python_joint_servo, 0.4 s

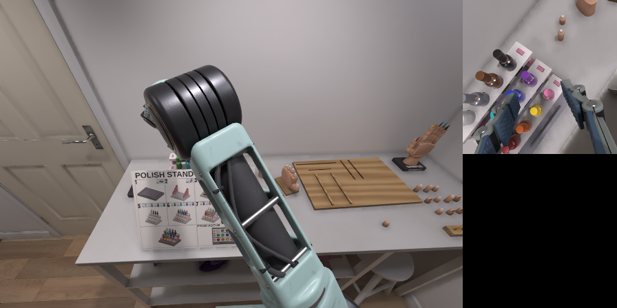R joints -45 39 -14 83 -22 53 86, 592 245 208, 36 -30 -88, -63 -78 0, 63. Torso joints 418. Base. Head -2 40. Camera 5 132 713, 76 -3 -65, -3 -100 0
arm.servo_j([-0.783, 0.672, -0.248, 1.451, -0.392, 0.926, 1.496])
arm.gripper.move(0.063)
torso.move(0.418)
base.move(0.000, 0.000, 0.000)
head.move(-0.034, 0.703)

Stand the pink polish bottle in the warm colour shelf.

arm.servo_j([-0.727, 0.560, -0.162, 1.542, -0.404, 0.831, 1.238])
arm.gripper.move(0.124)
